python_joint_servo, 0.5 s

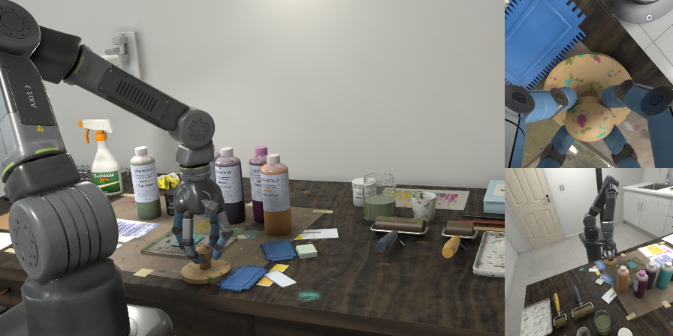R joints -68 36 -78 127 -135 -54 52, 390 -1 50, 0 0 -100, 1 100 0, 39, tips 0 -26 147, 26 0 147, 0 29 147, -28 0 147. Camera -646 -629 532, 87 42 -26, 42 -90 -8
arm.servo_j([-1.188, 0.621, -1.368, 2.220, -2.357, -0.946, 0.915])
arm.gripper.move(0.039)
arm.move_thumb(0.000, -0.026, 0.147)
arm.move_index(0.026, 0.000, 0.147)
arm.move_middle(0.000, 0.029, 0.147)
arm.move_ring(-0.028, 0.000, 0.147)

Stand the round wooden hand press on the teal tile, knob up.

arm.servo_j([-1.223, 0.608, -1.414, 2.212, -2.385, -0.973, 0.933])
arm.gripper.move(0.021)
arm.move_thumb(0.000, -0.014, 0.142)
arm.move_index(0.009, 0.000, 0.139)
arm.move_middle(0.000, 0.009, 0.139)
arm.move_ring(-0.011, 0.000, 0.140)
